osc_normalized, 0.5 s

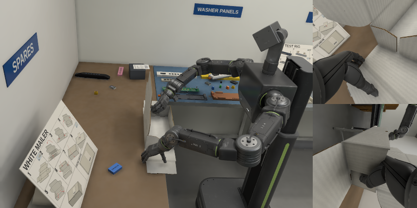R 581 -136 842, 80 3 -60, -3 100 0, 0, tips 14 35 102, 18 46 103, 7 45 102, -10 64 102, -23 65 91. L 588 246 818, -14 -8 -99, -96 28 11, 81, tips 12 7 104, 18 -87 104, 3 -88 105, -11 -86 102, -23 -84 88. Base. Camera 712 1239 1709, -9 -85 -51, -100 6 8

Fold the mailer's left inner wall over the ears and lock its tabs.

[0.000, 0.000, 0.000, 0.000, 0.000, 0.000, 1.00, 0.000, 0.000, 0.000, 0.000, 0.000, 0.000, 0.000, 0.000, 0.000, 0.000, 0.000, 0.000, 0.000, 0.000, 0.000, -0.048, 0.150, 0.145, -0.122, -0.213, -0.256, -0.97, 0.000, 0.000, 0.000, -0.009, -0.003, 0.005, 0.000, -0.007, 0.000, 0.000, 0.000, 0.000, 0.000, 0.000, 0.000, 0.000, 0.000, 0.000]
